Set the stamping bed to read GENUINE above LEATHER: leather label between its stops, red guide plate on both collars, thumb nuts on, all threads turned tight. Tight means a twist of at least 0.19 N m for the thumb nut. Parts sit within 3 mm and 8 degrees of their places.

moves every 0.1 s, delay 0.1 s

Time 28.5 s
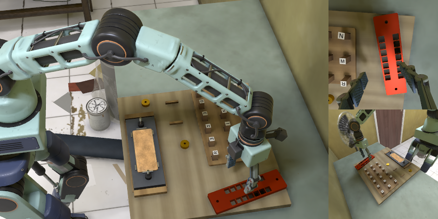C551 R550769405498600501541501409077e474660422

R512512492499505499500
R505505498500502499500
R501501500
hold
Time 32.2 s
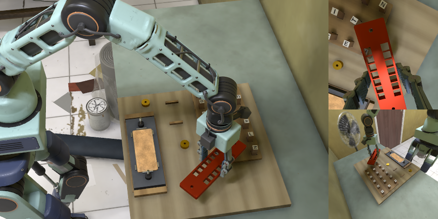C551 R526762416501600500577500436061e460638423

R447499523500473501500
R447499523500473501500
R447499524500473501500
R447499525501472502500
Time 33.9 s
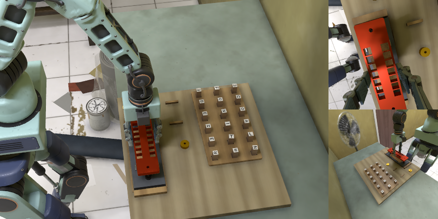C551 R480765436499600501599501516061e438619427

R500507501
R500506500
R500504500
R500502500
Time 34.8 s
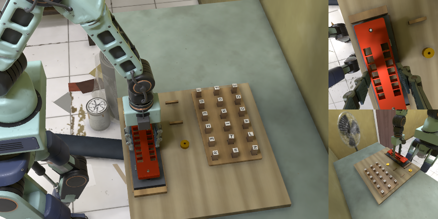C551 R480769436499600501599501516061e441621427

R500503500
R500505500
R500505501
R500504500
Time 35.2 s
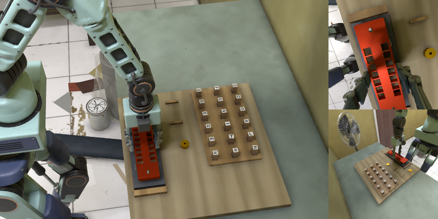C551 R480771436499600501599501515061e442622427

hold
R500500500500500500500
hold
hold
R500501500500500500511
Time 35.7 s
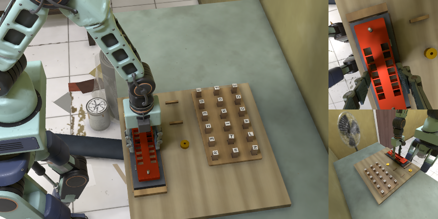C551 R480772436499600501599501515061e444622428

hold
hold
hold
R499498500
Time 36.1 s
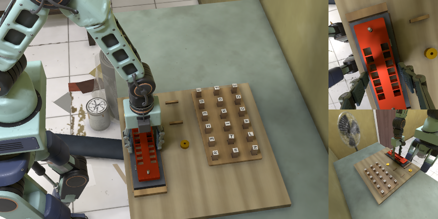C551 R480772436499600501599501515072e444623428

R499495500
R500490500
R500482500
R500477503500500500469
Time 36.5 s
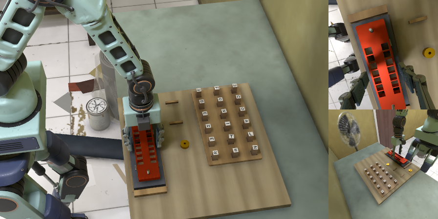C551 R480769436499600500599501515072e442621428

R500481509500499500500
R500490519500497500500
R500496534500494500500
R499499547500492500500
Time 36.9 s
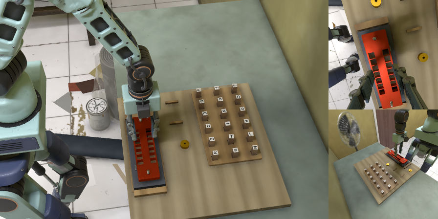C551 R480762442500600500598500518041e435617430

R499500556500490500500
R499500559500490501500
R499501556500491500500
R499503552501491500500
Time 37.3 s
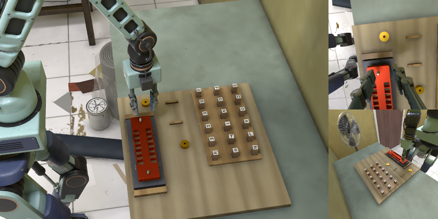C551 R479762469499600499594501534041e439619443

R499509543501493500500
R501516530501495500500
R500521515501497500500
R500521505
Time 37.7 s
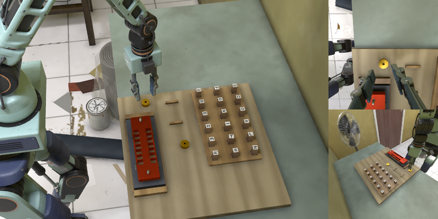C551 R479768482499600499591501542041e446624450

R500515501
R500507500
hold
hold
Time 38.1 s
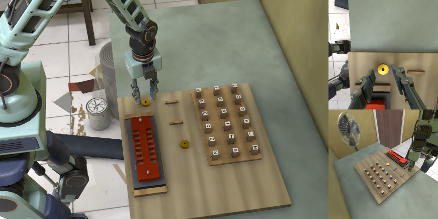C551 R479772483499600500591501542041e449626452

hold
R500504500
R500508500
R500510500
R500510500
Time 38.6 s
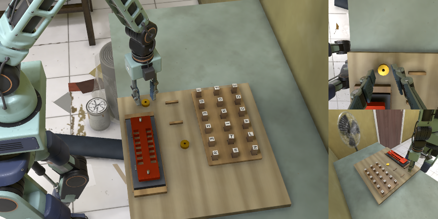C551 R479775483499600500591501542041e451628453

R500507500
R500505500
hold
hold
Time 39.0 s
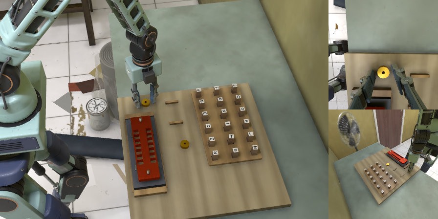C551 R479778483499600500591501542041e452629454

hold
R500500500500500500460
hold
hold
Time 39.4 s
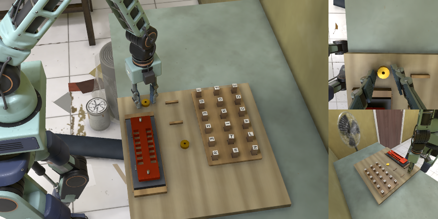C551 R479778483499600500591501542030e452629454

hold
hold
hold
hold
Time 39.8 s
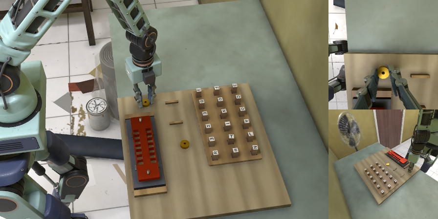C551 R479778483499600500591501542025e452629454

hold
R500496500
R500491500
R500482499500499500500
R500474497500495500500
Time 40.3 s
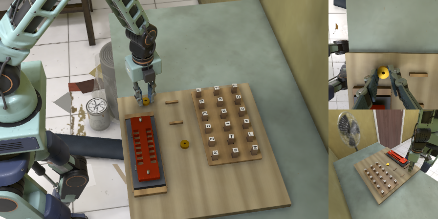C551 R479773483499600500591501542025e449626452

R499471492500486500500
R498474487500475500500
R498484481500463501500
R497493476500454501500
